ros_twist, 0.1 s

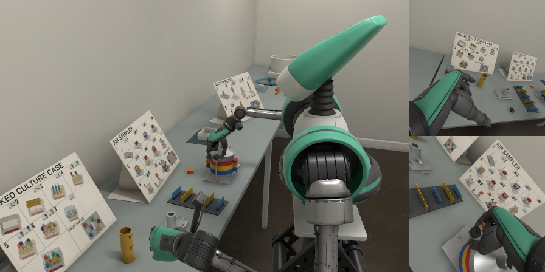R 377 -461 129, -1 -1 -100, 97 24 -2, 19, tips 16 23 124, 15 72 126, 7 44 71, -10 40 61, -22 40 56. L 377 284 242, 0 -82 -57, -100 1 -1, 68, tips 15 9 124, 15 -103 125, 6 -44 74, -10 -40 66, -21 -39 60. Base. Camera 155 1067 828, 17 -92 -36, -98 -18 -1

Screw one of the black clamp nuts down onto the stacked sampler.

right_twist: {linear: {x: 0.007, y: 0.004, z: 0.003}, angular: {x: 0.01, y: -0.07, z: 2.05}}
right_gripper: {position: 0.020}
right_thumb: {thumb_x: 0.000, thumb_y: 0.000, thumb_z: 0.000}
right_index: {index_x: 0.000, index_y: 0.000, index_z: 0.000}
right_middle: {middle_x: 0.000, middle_y: 0.000, middle_z: 0.000}
right_ring: {ring_x: 0.001, ring_y: -0.003, ring_z: 0.012}
right_little: {little_x: 0.002, little_y: 0.002, little_z: 0.013}
left_twist: {linear: {x: 0.000, y: 0.000, z: 0.000}, angular: {x: 0.00, y: 0.00, z: 0.00}}
left_gripper: {position: 0.068}
left_thumb: {thumb_x: 0.000, thumb_y: 0.000, thumb_z: 0.000}
left_index: {index_x: 0.000, index_y: 0.000, index_z: 0.000}
left_middle: {middle_x: 0.000, middle_y: 0.000, middle_z: 0.000}
left_ring: {ring_x: 0.000, ring_y: 0.000, ring_z: 0.000}
left_little: {little_x: 0.000, little_y: 0.000, little_z: 0.000}
cmd_vel: {linear: {x: 0.000, y: 0.000}, angular: {z: 0.00}}
